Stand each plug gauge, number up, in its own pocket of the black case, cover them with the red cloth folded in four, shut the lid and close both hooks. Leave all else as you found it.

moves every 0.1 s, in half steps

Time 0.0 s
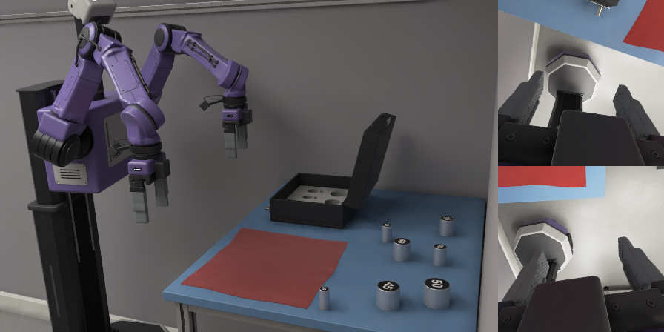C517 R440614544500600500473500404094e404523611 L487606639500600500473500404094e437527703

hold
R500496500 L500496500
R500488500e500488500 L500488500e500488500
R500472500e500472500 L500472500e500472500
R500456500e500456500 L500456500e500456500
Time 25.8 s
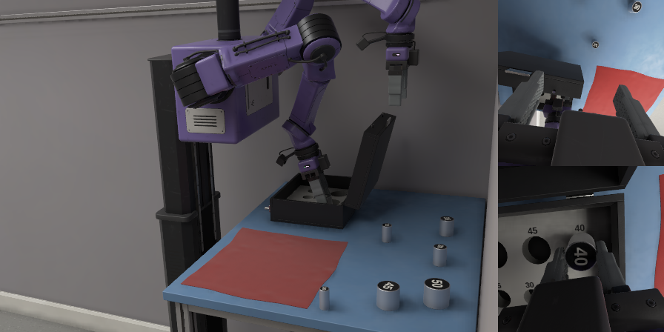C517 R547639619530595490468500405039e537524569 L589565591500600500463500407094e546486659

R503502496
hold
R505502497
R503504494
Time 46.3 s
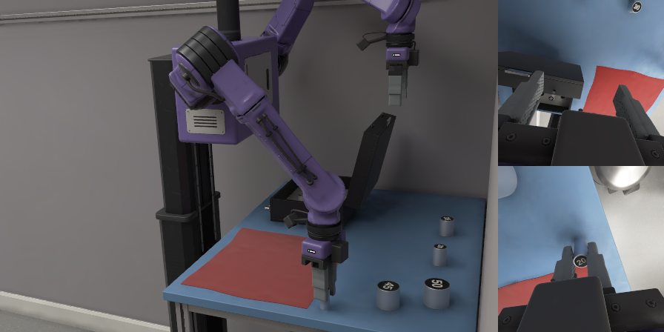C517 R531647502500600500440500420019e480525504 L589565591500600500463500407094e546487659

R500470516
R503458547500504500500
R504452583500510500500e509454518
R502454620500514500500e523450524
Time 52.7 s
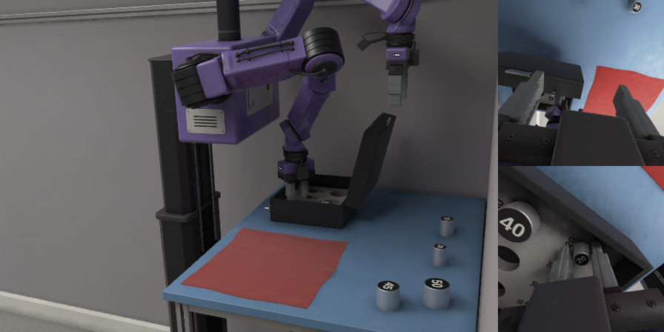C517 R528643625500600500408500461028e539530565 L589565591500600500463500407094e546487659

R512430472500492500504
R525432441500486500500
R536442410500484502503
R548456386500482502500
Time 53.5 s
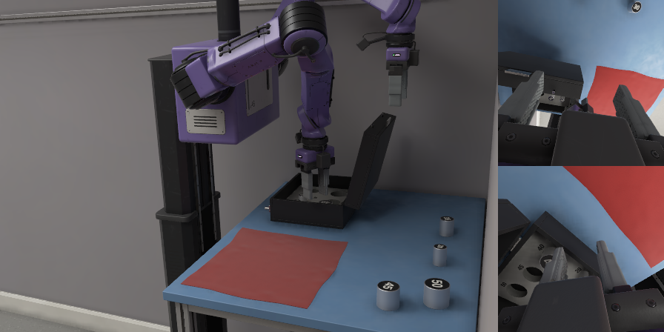C517 R538629602500600501415500448041e526516539 L589566591500600500463500407094e546487659

R598488387498482500500
R605490393498482500500
R609492397498482500505
R612492400500480500500
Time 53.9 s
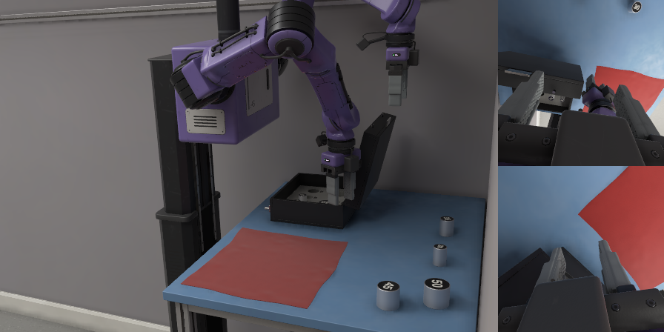C517 R553627585500600500420500440046e520516530 L589565591500600500463500407094e546487659

R614494404500480500503
R616496404500480500500
R617500406498480500500
R617504406498480500500
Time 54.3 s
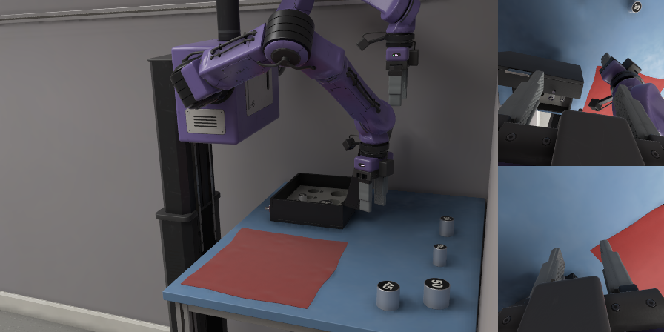C517 R570626570500600501427500432049e519521527 L589565591500600500463500407094e546487659

R619508409498480498505
R619516411500480498500
R616524414500482498500
R609540423500484498500
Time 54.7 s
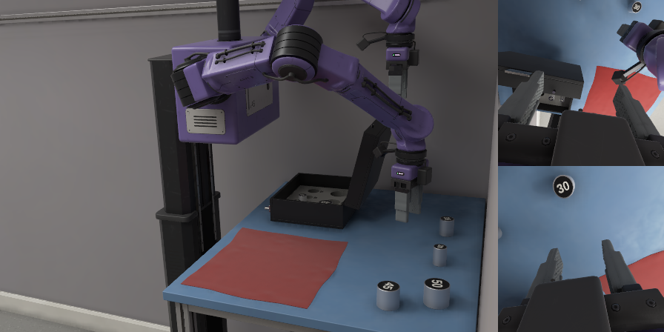C517 R590628553500600500435500424054e523529528 L589565591500600500463500407094e546487659

R594552437498486498500
R569558458
R544552476498494498503
R522536489
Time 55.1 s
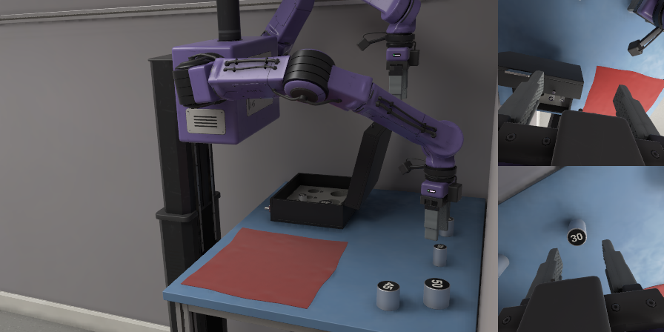C517 R602636545500600500439500420057e529540533 L589566591500600500463500407094e546487659

hold
hold
hold
hold
hold
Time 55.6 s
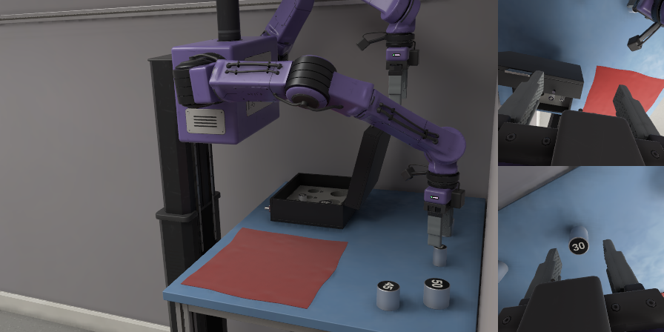C517 R603638544500600500440500420057e530543534 L589565591500600500463500407094e546487659

hold
R503514505
R505528505500500500493
R505544507
R504548503500500500491
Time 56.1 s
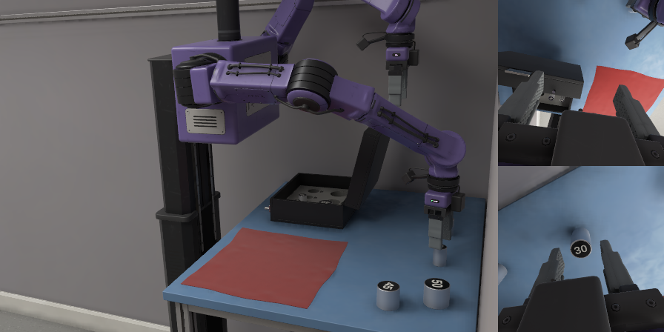C517 R603641545500600500440500420050e531545535 L589565591500600500463500407094e546487659

R502540502
R500528500
hold
hold
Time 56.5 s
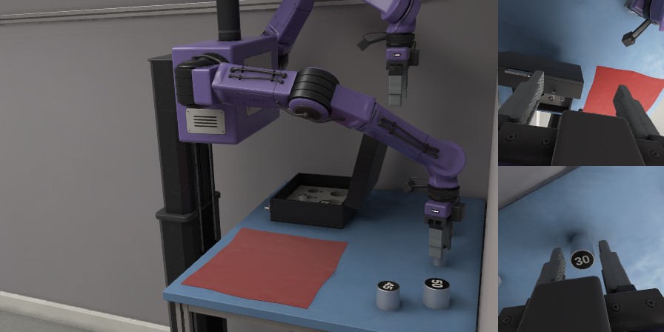C517 R604647545500600500440500420046e531549537 L589565591500600500463500407094e546487659

R500502500
R500502500500500500460
R500502500500500500460
R500500500500500500465
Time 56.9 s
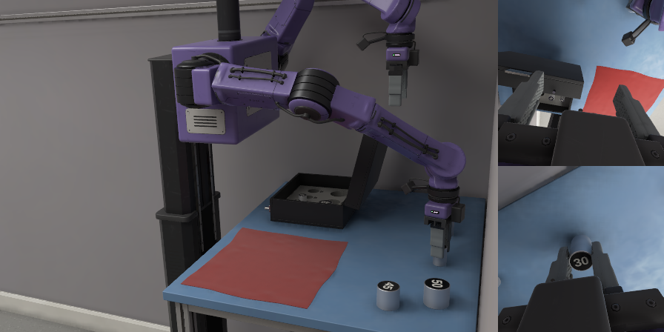C517 R604647545500600500440500420029e531550537 L589565591500600500463500407094e546487659

hold
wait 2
R491486503e501478496
R481472505
R457452516500494500500
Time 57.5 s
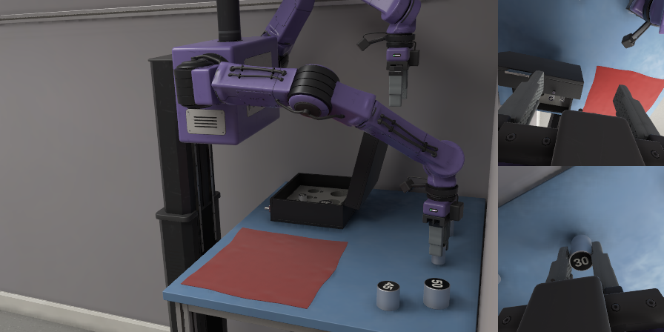C517 R602645545500600500440500420029e531548536 L589566591500600500463500407094e546487659

R429440526500490500500
R402436544500480500500
R382442555500474502500
R374452570500468502500
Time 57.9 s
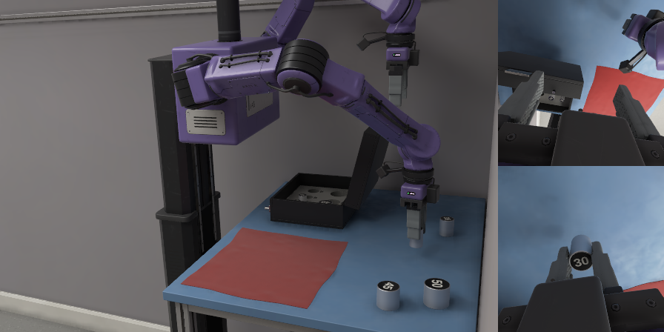C517 R591637550501600500446500416029e525534529 L589565591500600500463500407094e546487659

R371462580500466502500
R372466586500464502500
R373468590500464502500
R376468595500464502500e483444507
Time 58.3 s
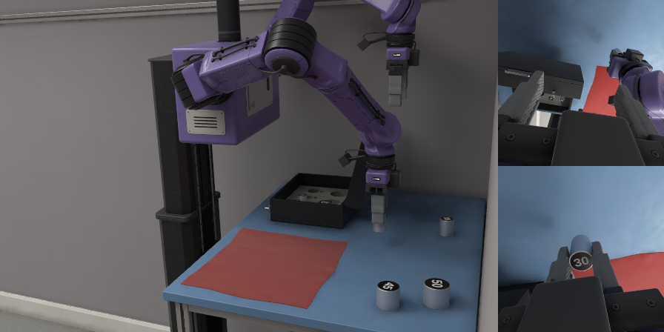C517 R570631565501600499465500406029e519524525 L589566591500600500463500407094e546487659

R382470601500464502500e493448519
R391474609502464502500
R399478618502464502500
R412482626500464502500
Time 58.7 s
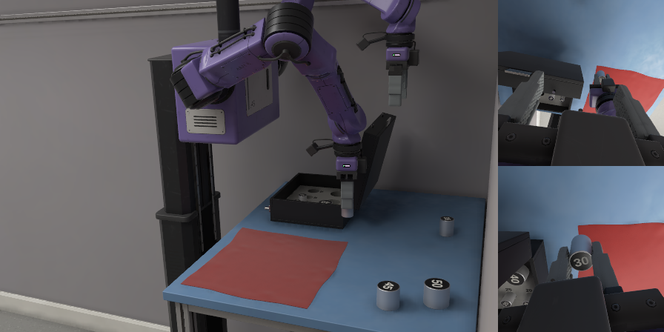C517 R554627582500600500482500402029e519517529 L589565591500600500463500407094e546487659

R425484636500464500500
R438490642500464500500
R449494648502464500500
R459498652502464500500
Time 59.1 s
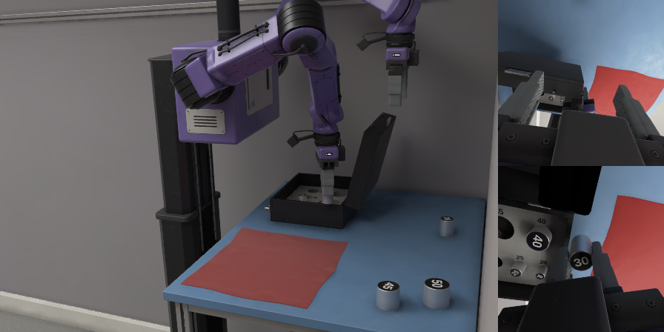C517 R546626600500600499499499400029e526515541 L589565591500600500463500407094e546487659

R467502653502464500500
R473504654502464500500
R477508654500464500500e539530629
R478512657502464500500e531536632
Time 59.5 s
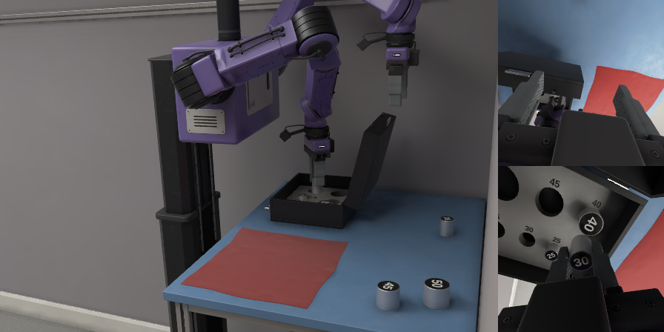C517 R542627626500600499520499402029e534519558 L589565591500600500463500407094e546487659

R479518653500464500500e526552625
R478530634502468500500e522570598
R478542608502472500500e519588574
R481550570502480500500e516590543
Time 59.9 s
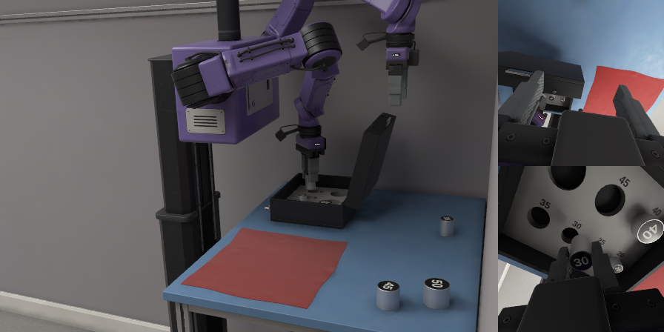C517 R539632646500600499536499407029e539528575 L589565591500600500463500407094e546487659

R486550536e512578516
R494538515e508556503
R497522504
hold
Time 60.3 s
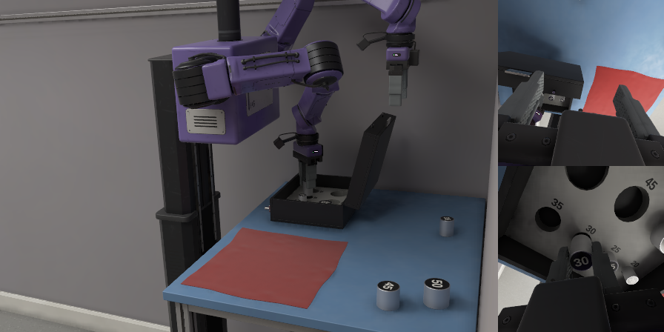C517 R538638649500600500539500408029e540539578 L589565591500600500463500407094e546487659

hold
hold
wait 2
R498500498e501506492
R498504498e501514492
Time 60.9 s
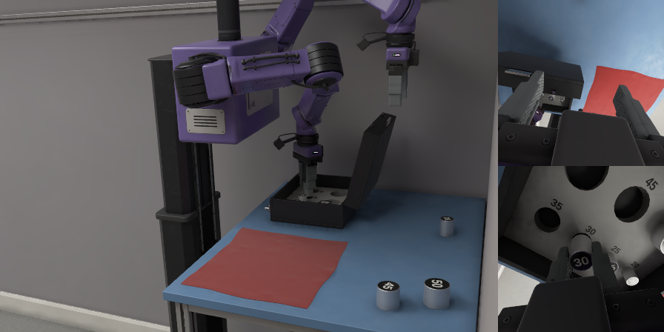C517 R538638649500600500539500408029e540539577 L589566591500600500463500407094e546487659

R498508498e502518488
R500512498e503522494
R500514500e503522496 Le500496500
R500514500e503524496
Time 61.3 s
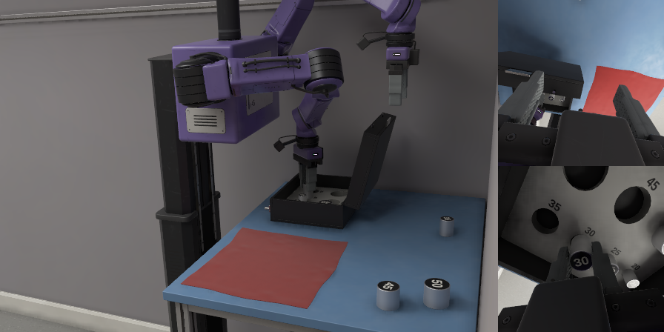C517 R538640649500600500539500408029e540542576 L589565591500600500463500407094e546486659

R498516500
R500516500
R500516500e500520498
R500516500e500520500
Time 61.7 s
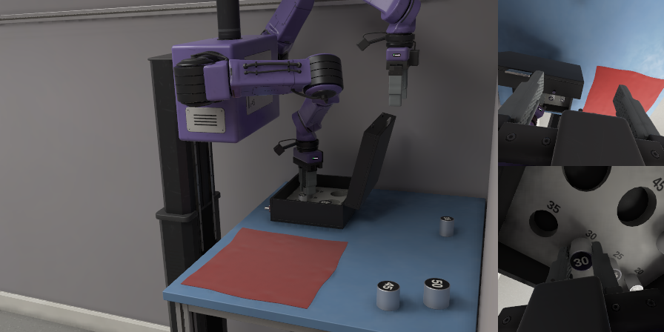C517 R538642649500600500539500408029e541545576 L589566591500600500463500407094e546486659

R500514500e500520498
R500510500e501518496 Le500502500
R498506500
hold
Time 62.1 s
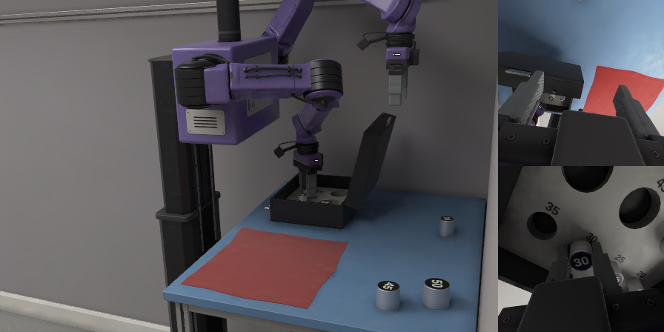C517 R538644649500600500539500408029e541548575 L589565591500600500463500407094e546487659

hold
hold
R500502500500500500500
hold
R500498500
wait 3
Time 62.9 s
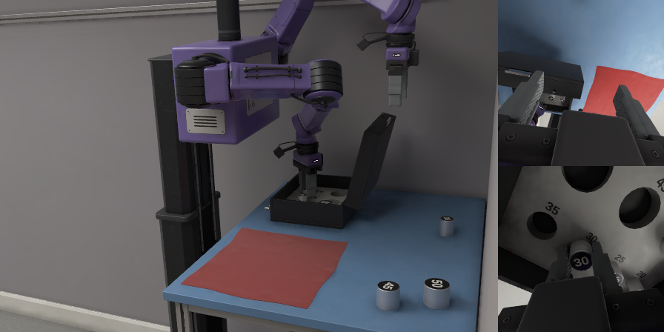C517 R538644649500600500539500408029e541549575 L589566591500600500463500407094e546487659

R500500500500500500510
R500500500500500500509
hold
hold
R500494500
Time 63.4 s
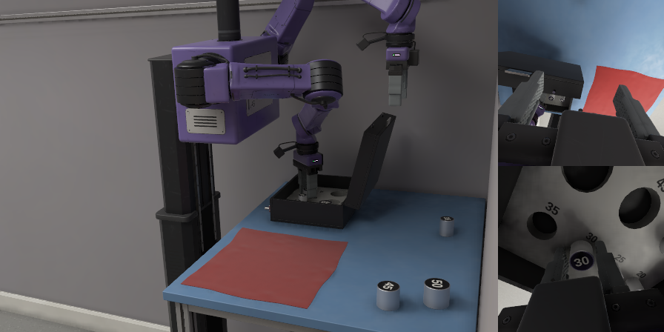C517 R538644649500600500539500408038e541549575 L589565591500600500463500407094e546487659

R499482496e500504484
R498462484e501498466
R500440460
R505430428500502500500
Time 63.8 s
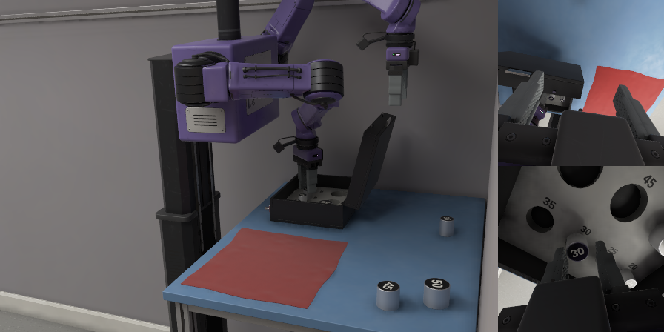C517 R538638646500600500539500408038e541548571 L589565591500600500463500407094e546486659

R510436394500510500500
R512450368500516500505
R514466354500524500500
R517480347498530500507
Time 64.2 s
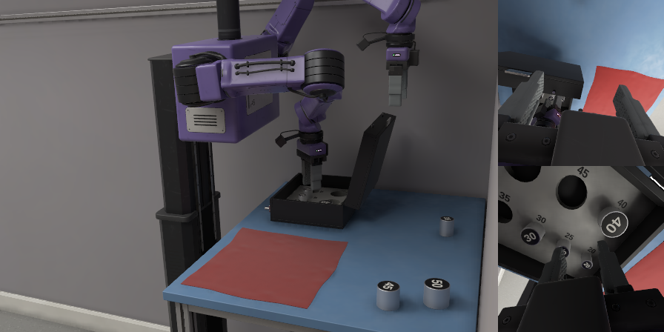C517 R539631627500600501532501405045e538540553 L589566591500600500463500407094e546486659

R521488345498534500500
R523494346498534500503
R528496344500536502500e421482369
R530498345500534502503e412486375
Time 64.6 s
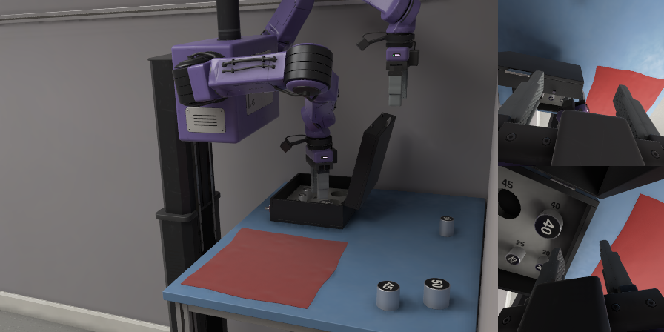C517 R542630604501600501514500401051e528536533 L589566591500600500463500407094e546486659

R531500345500536502500
R533500345498534500503
R535500346498536500500
R537500346498536500503
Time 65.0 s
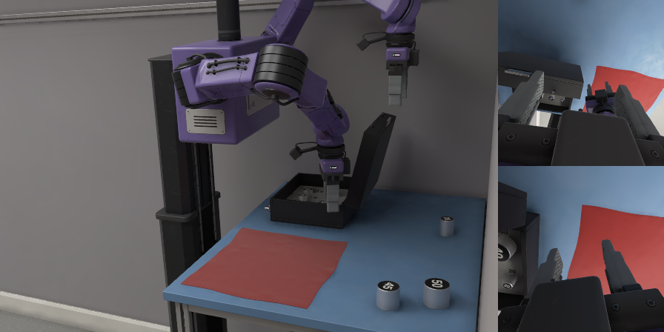C517 R547630580500600501496501400057e514534517 L589565591500600500463500407094e546487659

R539500346498536500500
R539500346498534502503
R539498346498534502500
R539498346500534502503
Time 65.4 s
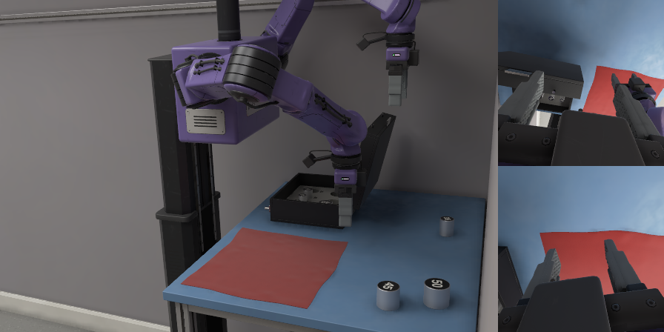C517 R552629557500600500478500402063e500533508 L589565591500600500463500407094e546487659

R537496346500536500500e432512467
R535498346500536500500
R533498345498536500500
R533500345498534500506
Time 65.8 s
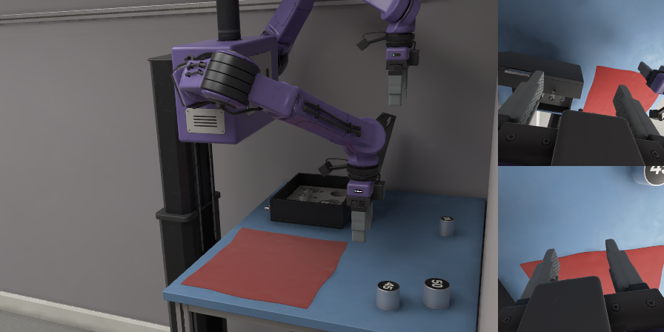C517 R557629534500600501461501408069e490535504 L589565591500600500463500407094e546486659

R533506347498534500500
R531514351498534500500
R525528358498532500500
R520540378498528500500
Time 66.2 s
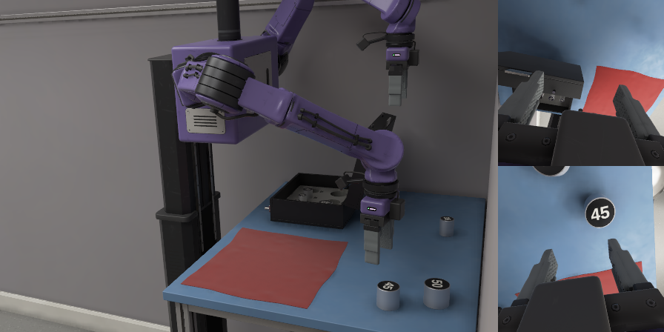C517 R561631511500600500445500416069e488537503 L589565591500600500463500407094e546486659

R515546411
R508544447500510500503
R504530474
hold
